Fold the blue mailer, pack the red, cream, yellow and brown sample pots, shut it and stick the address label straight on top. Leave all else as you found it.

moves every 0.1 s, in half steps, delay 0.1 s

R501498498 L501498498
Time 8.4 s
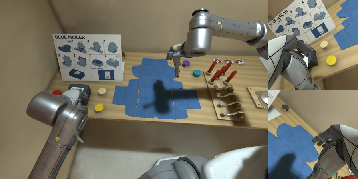C554 R547626374500600500490500599104t509490633i525612635m507613635r489613631e636584359 L444636320500600500510500401104t509510633i525388635m506387635r489387631e430628219

Le499516512
Le499544529
Le500562544
Le501564553
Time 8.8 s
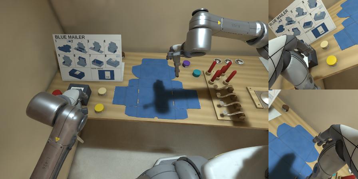C554 R547626374500600500490500599104t509490633i525612635m507613635r489613631e636584359 L443637320500600500510500401104t509510633i525388635m506387635r489387631e430636225

R504498498 Le504562555
Le508562560
Le510560567
Le514558569
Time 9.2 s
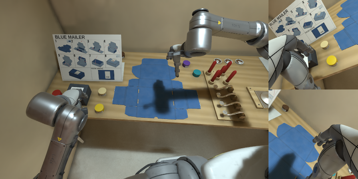C554 R547626374500600500490500599104t509490633i525612635m507613635r489613631e636584359 L443637320500600500510500401104t509510633i525388635m506387635r489387631e432650237

Le515550568
Le510530544
hold
hold
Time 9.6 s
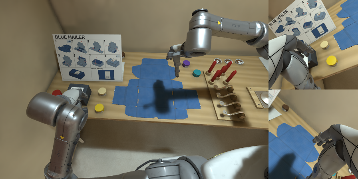C554 R547626375500600500490500599104t509490633i525612635m507613635r489613631e636584359 L443637321500600500510500401104t509510633i525388635m506387635r489387631e434657247

B499500500
B493502497
B482506492
B470510487
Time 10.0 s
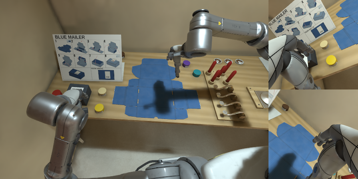C554 R548626372500600499491501600104t509490633i525612635m507613635r489613631e637584355 L444637319500600499509499400104t509510633i525388635m506387635r489387631e434657245

B459513483
B450516480
B444519477
B442520475
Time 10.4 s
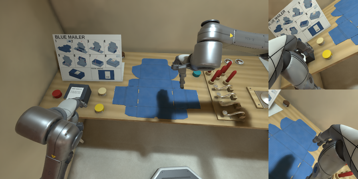C554 R552626348500600500498500600104t509490633i525612635m507613635r489613631e639584330 L444636303500600500502500400104t509510633i525388635m506387635r489387631e429657232

B441520475
L503498499 B444518477
B451516479
B459513483
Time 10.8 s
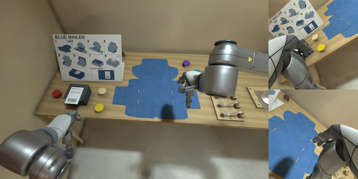C554 R553625328500600500504500600104t509490633i525612635m507613635r489613631e640584302 L443636290500600500496500400104t509510633i525388635m506387635r489387631e423657219

B470510487
B483506493
hold
hold
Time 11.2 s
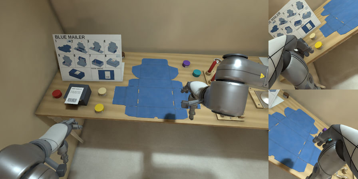C554 R554626321500600500506500600104t509490633i525612635m507613635r489613631e639584291 L442637285500600500494500400104t509510633i525388635m506387635r489387631e421657214

hold
hold
hold
hold
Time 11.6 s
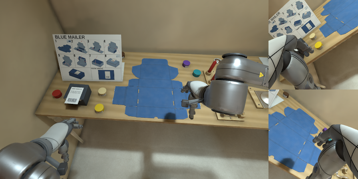C554 R554626321500600500506500600104t509490633i525612635m507613635r489613631e639584291 L442636285500600500494500400104t509510633i525388635m506387635r489387631e421657214

hold
hold
hold
hold
R502496496 L502494496
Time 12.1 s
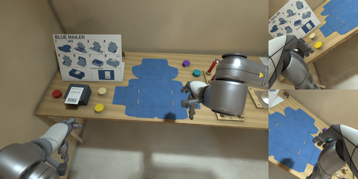C554 R554626321500600500506500600104t509490633i525612635m507613635r489613631e639584291 L442636285500600500494500400104t509510633i525388635m506387635r489387631e421657214

R501484498e497488501 L501484498e500486500
R503466499e497470501 L503466499e502470501
R502454496e497458501 L504454497e502456501
R502450496e497456501 L502450496e499454502
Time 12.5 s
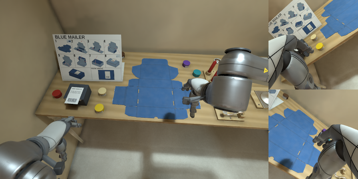C554 R554620321500600500506500600104t509490633i525612635m507613635r489613631e639578291 L442630285500600500494500400104t509510633i525388635m506387635r489387631e421651214

R502454496e497458501 L501452498e499456502
R503464499e499464502 L501462498e503464499
R503480499 L504480497
L504494497
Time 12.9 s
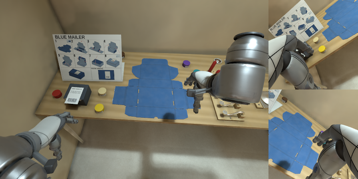C554 R554612321500600500506500600104t509490633i525612635m507613635r489613631e639570292 L442623285500600500494500400104t509510633i525388635m506387635r489387631e421644214

hold
hold
hold
hold
R498500495498500504500
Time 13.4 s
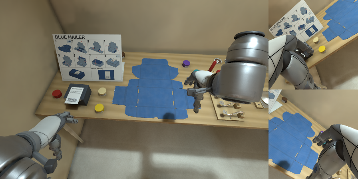C554 R554612321500600500506500600104t509490633i525612635m507613635r489613631e639570291 L442623285500600500494500400104t509510633i525388635m506387635r489387631e421644214

R490506488493502510500e501508503
R481512479487504518500e503512504
R471516470479504528500e507516504
R462516461472508537500e512522504
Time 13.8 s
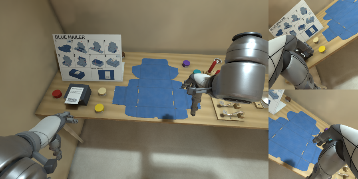C554 R549615317487599490508511599104t509490633i525612635m507613635r489613631e640572292 L442623285500600500494500400104t509510633i525388635m506387635r489387631e421644214

R453512452464514545500e513530505
R445504445453518553500e513534505
R438490440443524559500e518538505
R436472441432532564500e518544505
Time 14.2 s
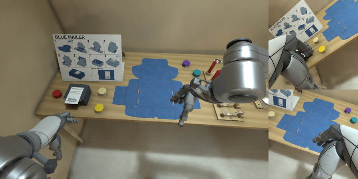C554 R535615304450579465510546588104t509490633i525612635m506613635r489613631e643579293 L442623285500600500494500400104t509510633i525388635m506387635r489387631e421644214

R438452446419542567500e521550504
R445430463406548567500e526556502
R454410488394554568500e527560500
R467398521382560566500e528564498
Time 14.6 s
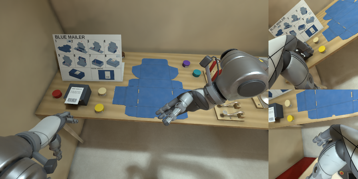C554 R520599296411515458499593536104t509490633i525612635m506613635r489613631e648588293 L442623285500600500494500400104t509510633i525388635m506387635r489387631e421644214

R486396558370564562500e529566497
R508408596360566560500e527566496
R526430630350566557500e523564494
R541460650345564554500e520560492
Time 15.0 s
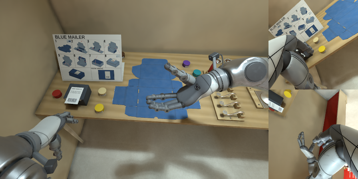C554 R521576323414462534449565443104t509490633i525612635m506613635r489613631e654600292 L443623285500600500494500400104t509510633i525388635m506387635r489387631e421644214

R551494658342562551500e514542494
R555526653344560547500
R556552638351560543500
R557570618359562539500
